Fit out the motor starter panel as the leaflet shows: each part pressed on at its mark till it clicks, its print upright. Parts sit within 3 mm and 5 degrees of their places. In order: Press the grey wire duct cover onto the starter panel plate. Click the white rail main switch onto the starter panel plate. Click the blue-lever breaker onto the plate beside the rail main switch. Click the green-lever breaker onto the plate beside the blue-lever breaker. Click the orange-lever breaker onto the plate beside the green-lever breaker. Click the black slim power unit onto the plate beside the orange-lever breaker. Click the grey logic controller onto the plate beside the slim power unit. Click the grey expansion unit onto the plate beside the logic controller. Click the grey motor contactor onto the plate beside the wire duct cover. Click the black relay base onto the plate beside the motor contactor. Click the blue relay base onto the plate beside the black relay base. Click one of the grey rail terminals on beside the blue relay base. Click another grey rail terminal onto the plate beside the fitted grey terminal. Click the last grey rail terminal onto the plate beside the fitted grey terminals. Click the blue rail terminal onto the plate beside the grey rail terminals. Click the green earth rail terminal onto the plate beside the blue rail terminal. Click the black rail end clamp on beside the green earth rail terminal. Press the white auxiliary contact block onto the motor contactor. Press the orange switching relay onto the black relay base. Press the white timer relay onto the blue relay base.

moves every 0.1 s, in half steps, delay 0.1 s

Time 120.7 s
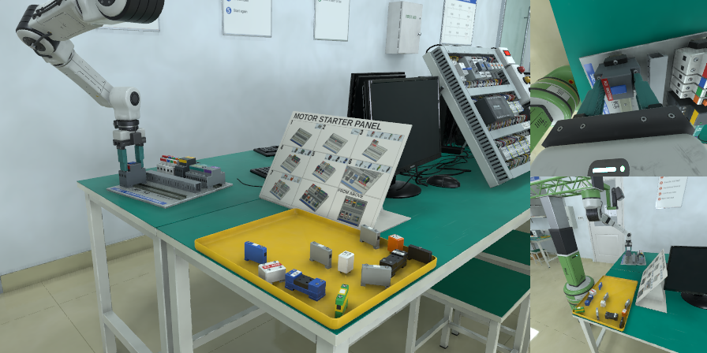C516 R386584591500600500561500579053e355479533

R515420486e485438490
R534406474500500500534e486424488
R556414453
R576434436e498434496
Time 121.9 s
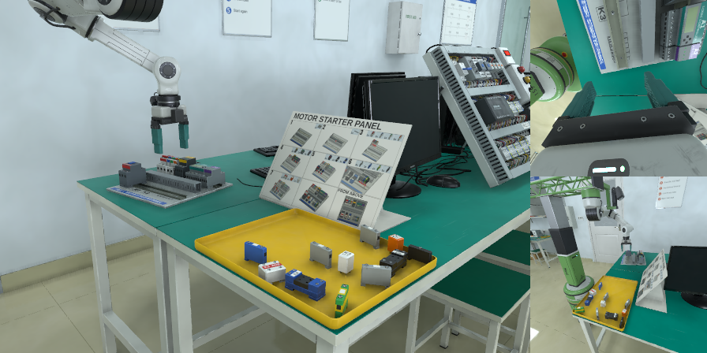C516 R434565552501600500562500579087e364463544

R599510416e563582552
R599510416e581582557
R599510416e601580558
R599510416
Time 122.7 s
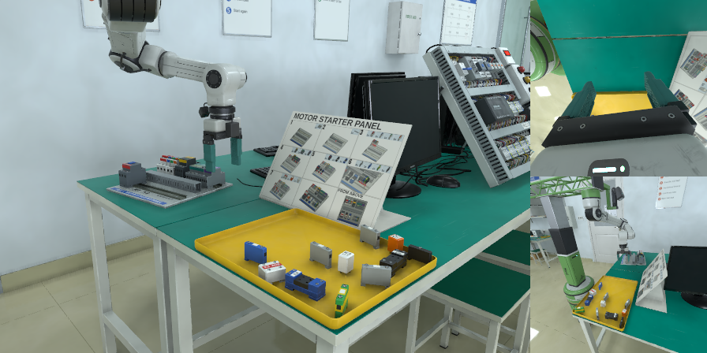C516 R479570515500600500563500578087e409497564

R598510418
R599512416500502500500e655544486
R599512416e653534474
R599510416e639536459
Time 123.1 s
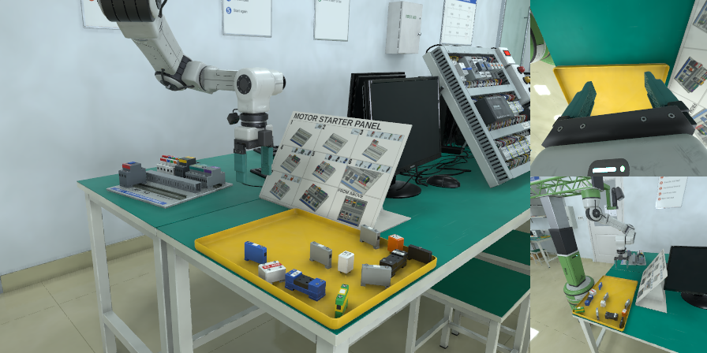C516 R500573498500600500564500577087e442508561

R597510415498502499500e627536446
R599510416e621528440
R599510419
R599510419
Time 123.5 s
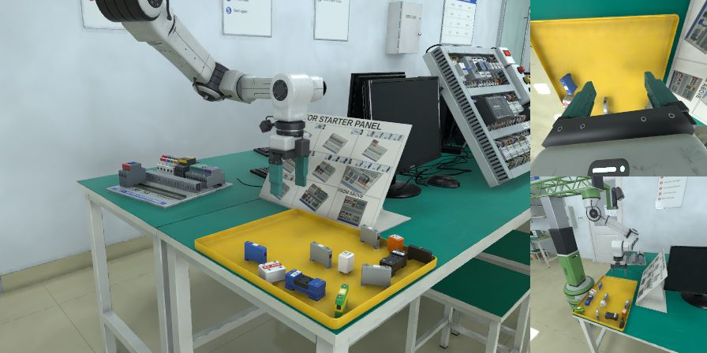C516 R518575482500600500564500577087e468514548

R599510416
R599510416e598498418
R599510419500502497500e592490416
R601512421e581494409
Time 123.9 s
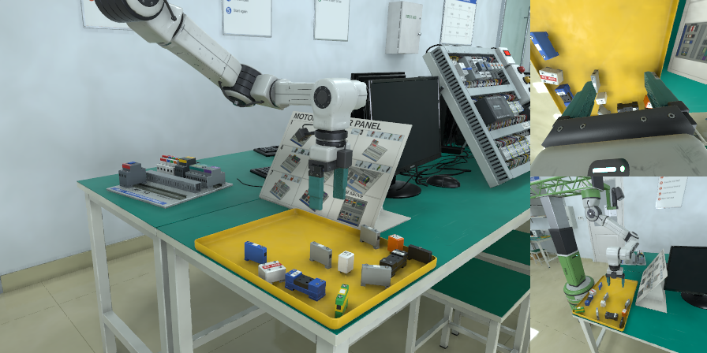C516 R541577463499600500565500576087e489515531

R599518422e571500403
R594522425500502497500
R581526438
R566530451
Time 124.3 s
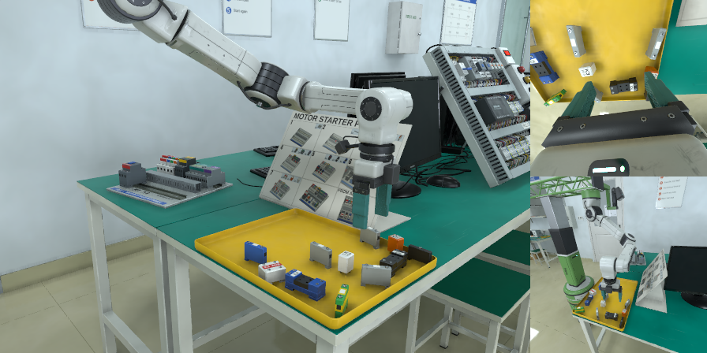C516 R559583448499600500565500576087e503514510

R551538465
R539544473
R525538487
R511528499
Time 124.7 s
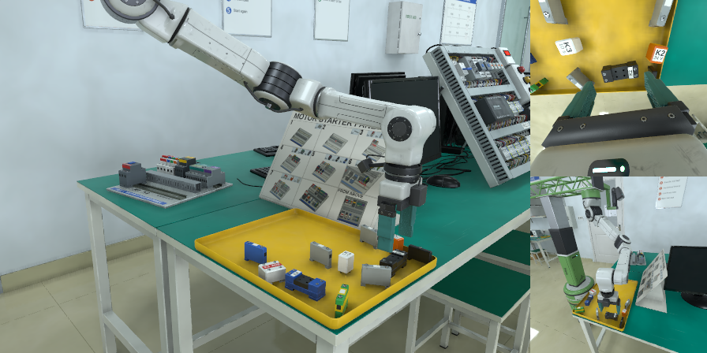C516 R565590442500600500565500576087e507515498

R505514504
hold
hold
R502498501500500500500
hold
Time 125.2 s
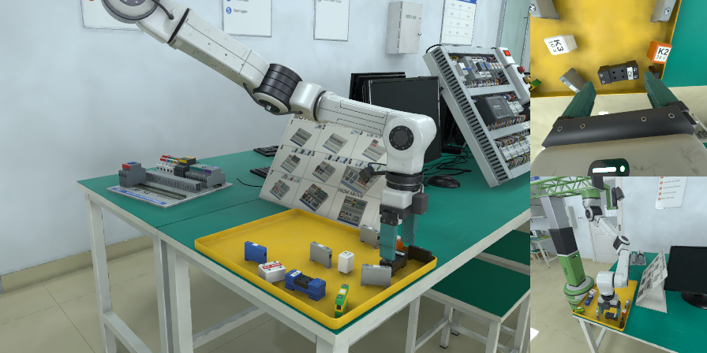C516 R566592443500600500565500576087e506515497

hold
hold
hold
R499512502
R497526503
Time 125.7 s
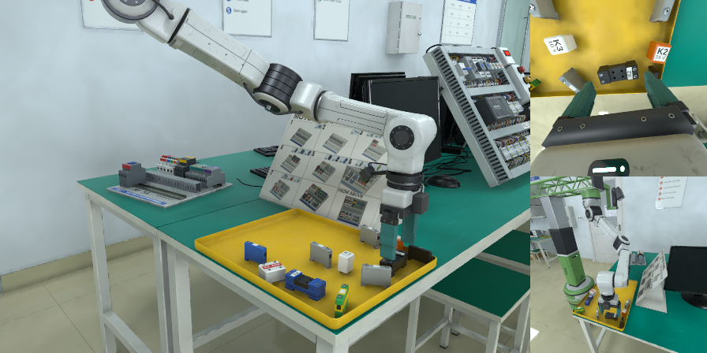C516 R566593443500600500565500576087e506515497

R499534502
R500534500
R500528500
R500518500
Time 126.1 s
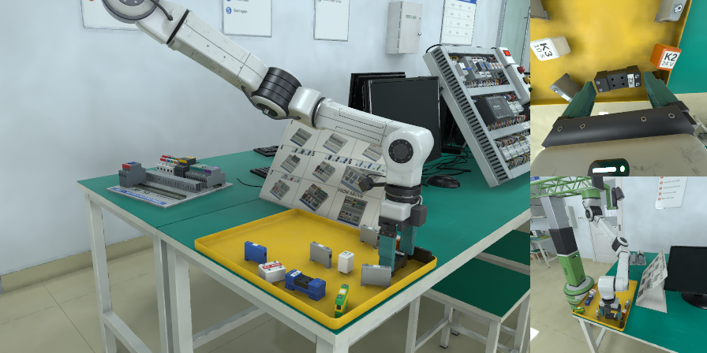C516 R566600443500600500565500576087e505518495

R500506500500500500500
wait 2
R500500500500500500460
R500500500500500500460
R500500500500500500460
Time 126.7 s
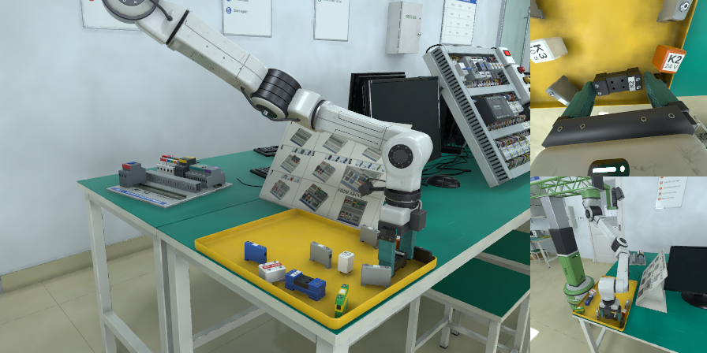C516 R566601443500600500565500576087e505518494

R500500500500500500460
R500500500500500500460
R500500500500500500490
R500500500500500500490
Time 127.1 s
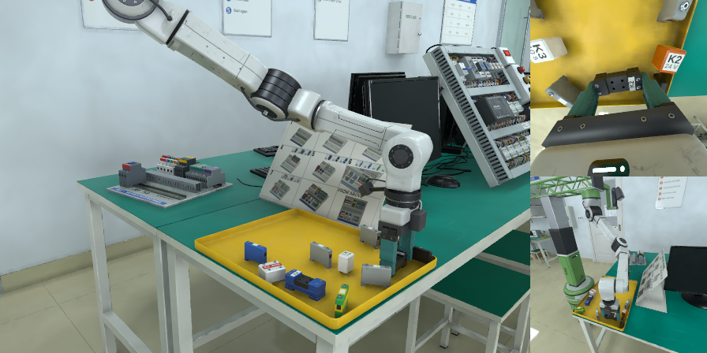C516 R566601443500600500565500576073e505518494

R500500500500500500490
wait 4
R500474500e505486512
R500446500e509478523
R500414500e512470532
R495404503500498500500e511468536
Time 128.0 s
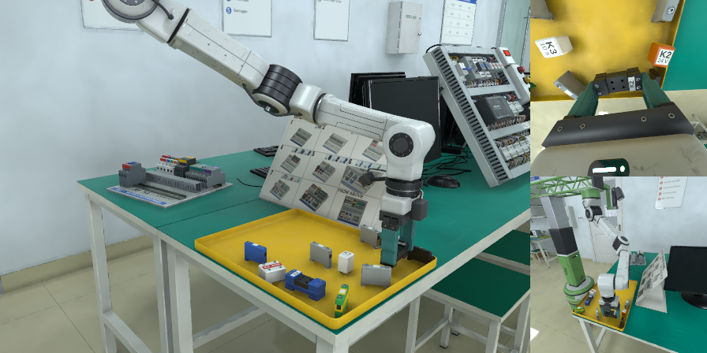C516 R566588443501600500565500576073e506514498

R480416517500488500500
R459446536500478500500
R432478557499464502500
R412498574500452503500
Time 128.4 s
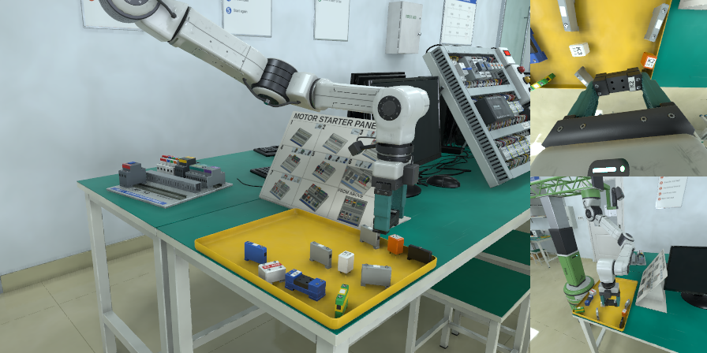C516 R555579452501600500549500587073e502514512

R399506582500446503500e414544593
R398508584500444500500e404542586
R397508585500444500500e392544579
R397508585500444503500e384542566
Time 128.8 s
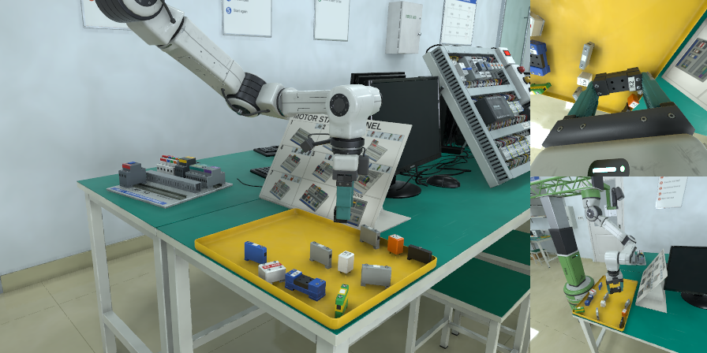C516 R537580468502600500516500599073e481523530

R397508585500444503500e378538558
R398506584500444503500e370532552
R398506584500444503500e364524544
R398508584500444503500e358516536
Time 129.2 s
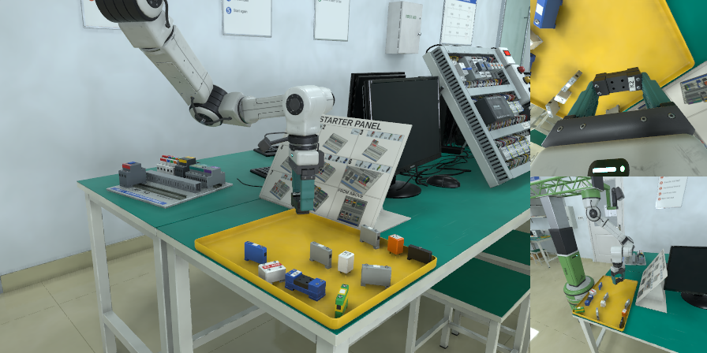C516 R513581488501600500470500595073e454530541

R397508585499446502500e353506529
R397508585499446502500e351498522
R398508587502444501500e352488512
R398508584502444501500e353478502
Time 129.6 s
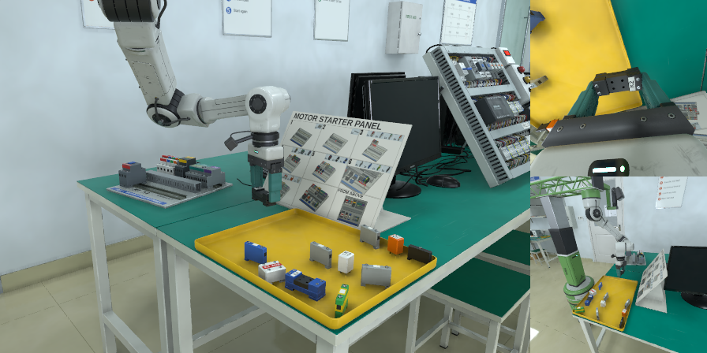C516 R491583505501600500435500576073e422530546

R398506584499444502500
R398506587499444502500
R398506587499444502500
R398508584500446500500
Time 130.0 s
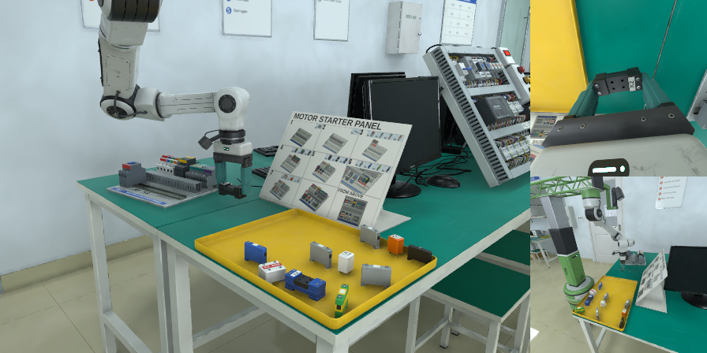C516 R470585523501600500410501544073e391523541

R398508584500446500500
R400506585502446501500
R400506585500446503500
R400506585499446502500
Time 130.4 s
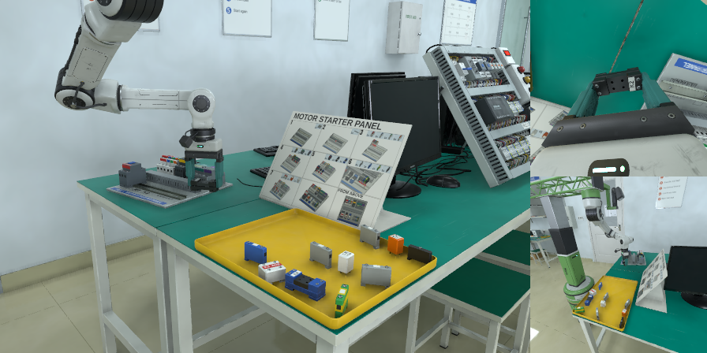C516 R451586539500600500401500511073e369516529

R400506585500444500500
R399506582500444500500
R399506582502446501500
R400506585502446501500e470488464
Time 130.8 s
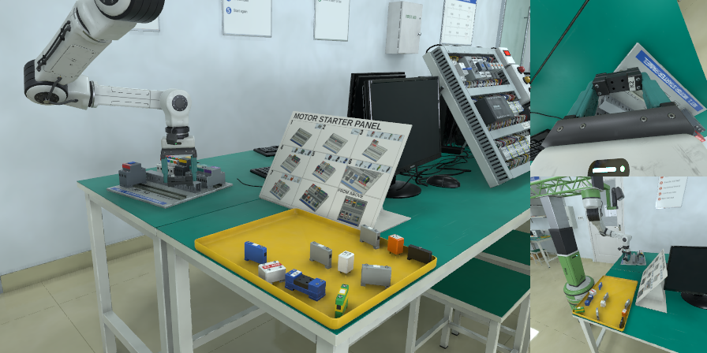C516 R429587556500600500404500471073e358512517

R400508585500446500500e481492473
R401508584500446500500e489498480
R409510577502450501500e496502489
R420514568502456501500e501504498
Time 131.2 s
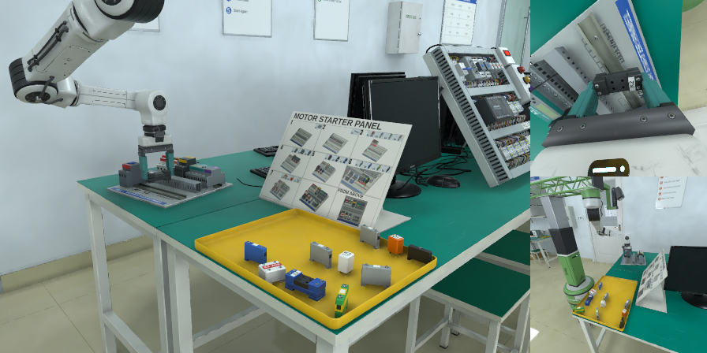C516 R406590575500600500425500433073e356511513

R432516557502464501500e503504503
R445518545503470500500e506506505
R467518529502482501500
R485518514500492500500
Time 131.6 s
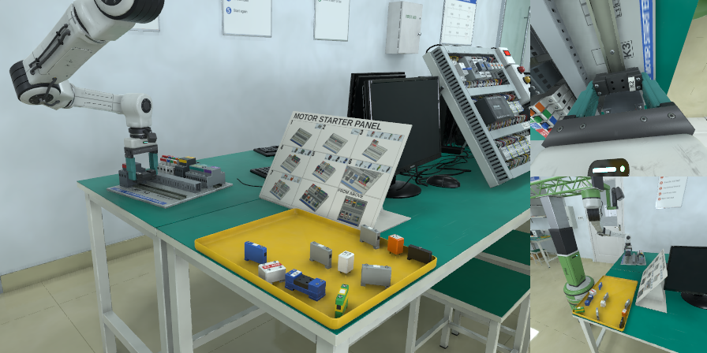C516 R396594584500600500439500421073e357512514

R496510505
hold
hold
hold
hold
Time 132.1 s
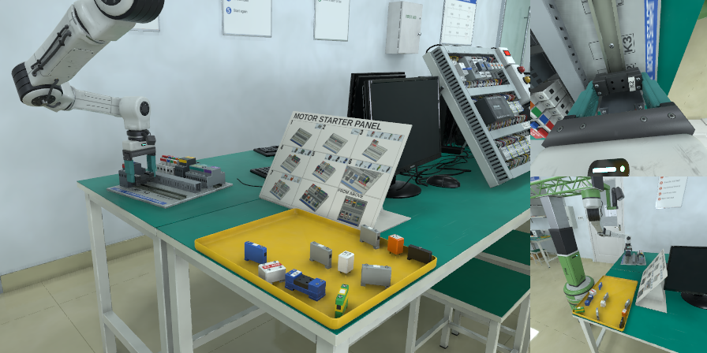C516 R396595584500600500439500420073e357513514

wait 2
R502506501500498500500
R502512501
R502514501
R500514500
R500516500
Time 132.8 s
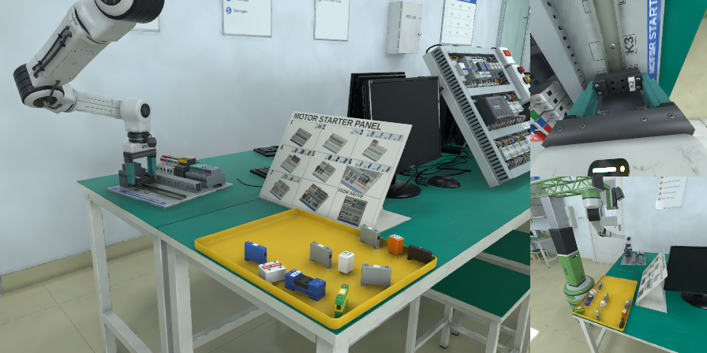C516 R396597584500600500440500420073e359515514

R500518500
R500518500
R500522500
R500522500
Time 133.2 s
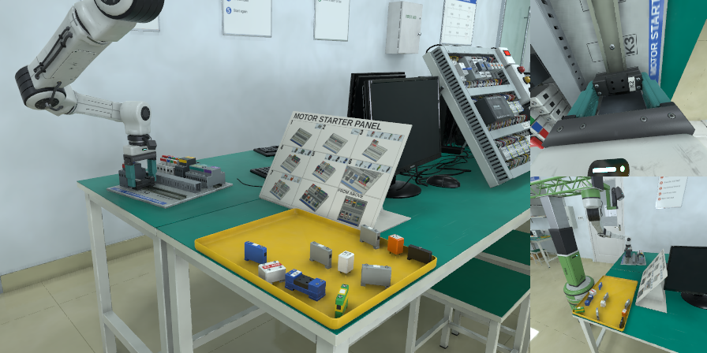C516 R396599584501600500440500420073e359515514

hold
R500514500
R500506500
R500500500
R500494500
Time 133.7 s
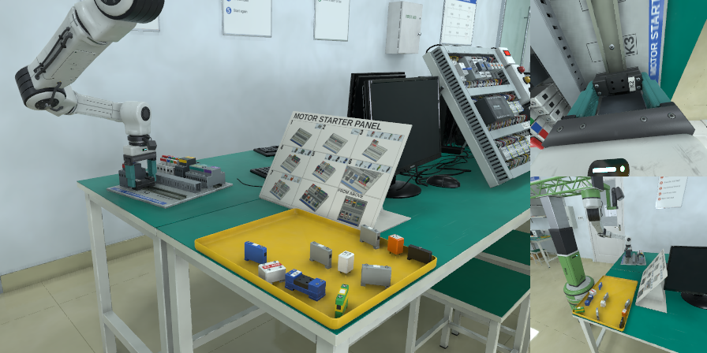C516 R396599584500600500440500420073e359516514

hold
hold
R500496500500500500510
R500500500
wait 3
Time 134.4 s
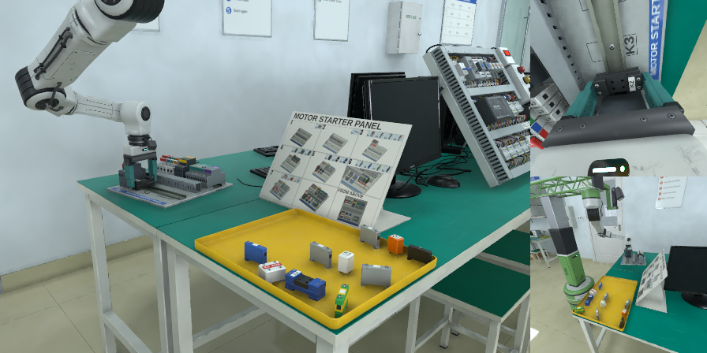C516 R396599584500600500440500420083e359516514

hold
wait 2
R501476498
R503450497e482474500
R506418490500506500500e473460498
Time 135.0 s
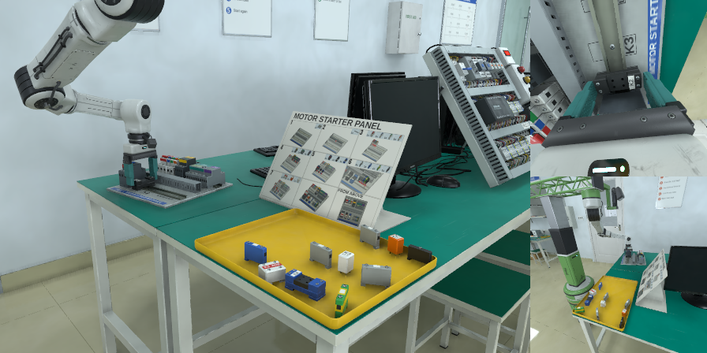C516 R396594584500600500440500420083e357513514

R517398478500514500460e468452494
R535396454500526500460e466452487
R550412430498538499460e471456485
R566440412498550499500
